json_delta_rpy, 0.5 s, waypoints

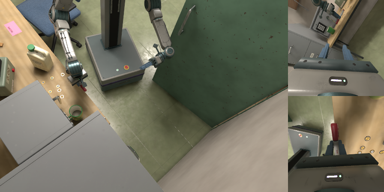R 459 -422 755, -2 3 -100, 31 -95 -3, 16. L 500 -12 806, 15 -97 -21, -49 11 -86, 44. Camera 1104 -472 2057, -30 28 -91, 38 91 16

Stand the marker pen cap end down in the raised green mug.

{"right": {"position": {"x": -13.0, "y": 205.8, "z": -14.3}, "rotation": {"roll": 9.9, "pitch": 14.0, "yaw": -28.8}, "grip": 0.09}, "left": {"position": {"x": -103.0, "y": 33.4, "z": -65.1}, "rotation": {"roll": -17.5, "pitch": 5.2, "yaw": 7.4}}}
